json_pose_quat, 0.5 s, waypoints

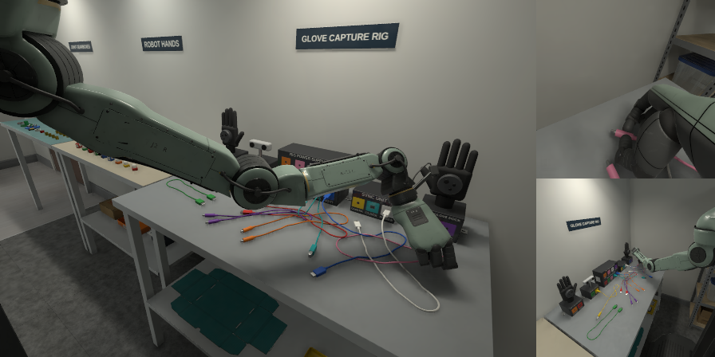R 596 -586 23, 30 -31 -90, -81 -59 -6, 0, tips 22 43 128, 26 67 131, 8 54 76, -14 51 68. Base. Camera -70 -559 467, 74 53 -40, 59 -81 1
{"arm": {"position": [0.596, -0.586, 0.023], "rotation": [0.072, 0.866, -0.449, 0.208], "gripper": 0.000, "thumb": [0.022, 0.043, 0.128], "index": [0.026, 0.067, 0.131], "middle": [0.008, 0.054, 0.076], "ring": [-0.014, 0.051, 0.068]}, "base": [0.000, 0.000, 0.000]}

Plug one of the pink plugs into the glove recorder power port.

{"arm": {"position": [0.609, -0.502, 0.083], "rotation": [0.074, 0.901, -0.375, 0.204], "thumb": [0.025, 0.061, 0.119], "index": [0.028, 0.050, 0.120], "ring": [-0.014, 0.051, 0.067]}}
